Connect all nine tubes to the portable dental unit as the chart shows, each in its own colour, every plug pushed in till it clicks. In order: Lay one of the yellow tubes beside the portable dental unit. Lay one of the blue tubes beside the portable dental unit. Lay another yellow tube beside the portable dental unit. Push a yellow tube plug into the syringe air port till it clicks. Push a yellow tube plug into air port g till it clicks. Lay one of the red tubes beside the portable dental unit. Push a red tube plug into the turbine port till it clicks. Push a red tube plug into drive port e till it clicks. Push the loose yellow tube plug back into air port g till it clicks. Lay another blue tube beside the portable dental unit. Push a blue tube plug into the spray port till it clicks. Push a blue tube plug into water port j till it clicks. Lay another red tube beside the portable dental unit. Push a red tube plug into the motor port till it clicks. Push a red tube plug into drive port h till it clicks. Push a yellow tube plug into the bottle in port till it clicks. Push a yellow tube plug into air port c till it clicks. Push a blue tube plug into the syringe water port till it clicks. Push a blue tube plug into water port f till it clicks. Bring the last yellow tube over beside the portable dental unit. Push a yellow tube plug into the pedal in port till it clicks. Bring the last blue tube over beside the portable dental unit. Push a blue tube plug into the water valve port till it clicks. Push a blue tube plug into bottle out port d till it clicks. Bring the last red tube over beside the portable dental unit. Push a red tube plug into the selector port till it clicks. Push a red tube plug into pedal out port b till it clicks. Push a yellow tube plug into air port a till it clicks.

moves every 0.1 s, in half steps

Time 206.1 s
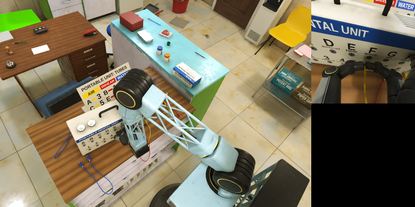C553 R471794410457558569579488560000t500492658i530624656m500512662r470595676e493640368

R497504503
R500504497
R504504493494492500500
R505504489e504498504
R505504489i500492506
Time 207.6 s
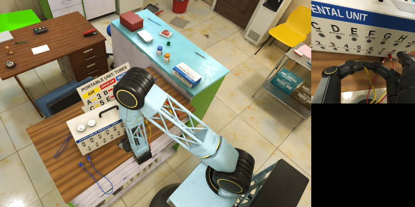C553 R480794396465566566583490555000t500492658i530600673m500510662r470593676e494634364

Ri500495503r500500501
Ri500495503r500501500
Rt500508495
Ri500498501
R497500497
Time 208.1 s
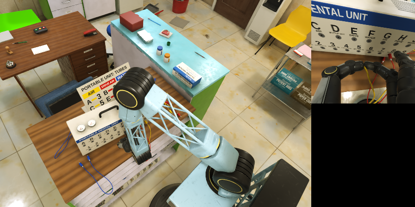C553 R480794396465567566583490555000t500491658i530594677m500511662r470594677e494634363

R480504489500500497500
R461510480
R446514470499500496500m500482490e478506459
R436516463m500484490
R431516462499500496500m500482490
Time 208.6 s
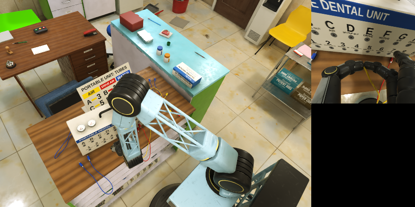C553 R468797390467568565583488555000t500491658i530594677m500510662r470594676e489635356

R433518463499500496500m500484490
R436520463499500496500m500483490
R446524467m500484490
R468532475503500497500
R490538479506498497500
